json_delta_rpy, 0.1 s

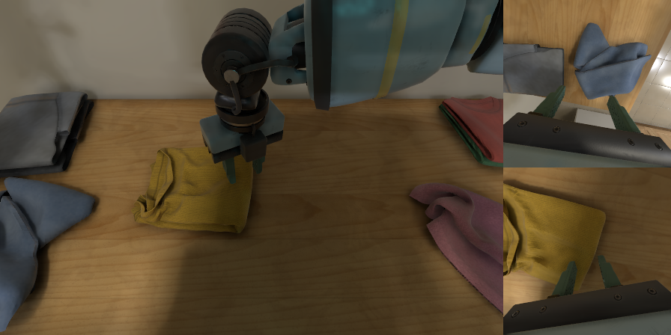R 476 12 62, 0 0 -100, 44 -90 0, 40. L 415 450 205, 1 -1 -100, -100 0 -1, 78. Base. Head 0 52. Camera 221 0 397, 62 0 -79, 0 -100 0

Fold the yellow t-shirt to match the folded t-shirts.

{"right": {"position": {"x": 0.8, "y": 0.0, "z": -0.6}, "rotation": {"roll": 0.0, "pitch": 0.0, "yaw": -4.0}, "grip": 0.34}}
